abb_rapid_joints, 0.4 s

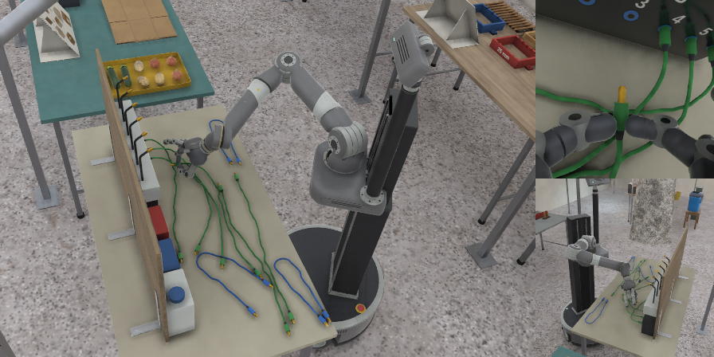R joints 50 76 74 118 72 -74 -23, 704 34 871, 65 -7 -75, 44 -78 45, 7, tips 0 -20 158, 30 95 176, 0 10 161, -30 95 176. Torso joints 742. Base. Camera 231 1498 2454, 5 -68 -73, -98 -17 9
MoveAbsJ [49.9,75.7,74.2,118.0,71.9,-73.7,-22.7], vmax, fine, tool0;
g_MoveTo 6.6;
Set_thumb [0.0,-19.8,157.9];
Set_index [30.3,94.6,176.4];
Set_middle [0.0,10.1,161.0];
Set_ring [-30.3,94.7,176.2];
Set_torso [742.4];
Set_base [0.0,0.0,0.0];

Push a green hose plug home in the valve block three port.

MoveAbsJ [37.7,74.9,67.7,112.2,69.8,-87.1,-16.5], vmax, fine, tool0;
g_MoveTo 0.0;
Set_thumb [0.0,-7.8,150.9];
Set_index [30.3,89.4,178.0];
Set_middle [0.0,-9.4,148.0];
Set_ring [-30.3,89.5,178.3];
